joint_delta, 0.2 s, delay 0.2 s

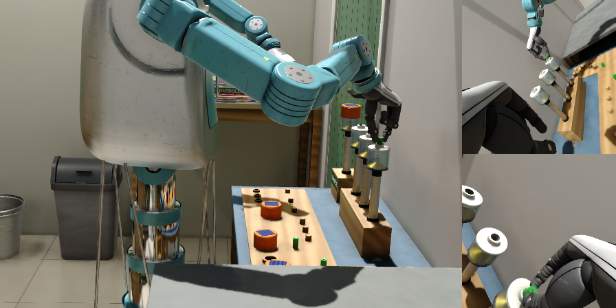R joints 62 32 -64 103 43 -73 40, 521 -95 1038, 0 1 -100, 92 39 1, 2, tips 15 34 124, 16 57 125, 6 46 63. L joints 28 101 -51 131 126 -18 -54, 343 293 1064, 17 -20 -97, -60 76 -26, 6, tips 15 -32 124, 16 -62 126, 6 -43 74. Torso joints 411. Base. Camera 133 -1652 1404, 3 97 -26, 100 -2 3

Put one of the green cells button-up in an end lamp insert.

R497500499499496504500498t500501500i500499500m500500500 L500500500500500500500501t500500500i500500500m500500500
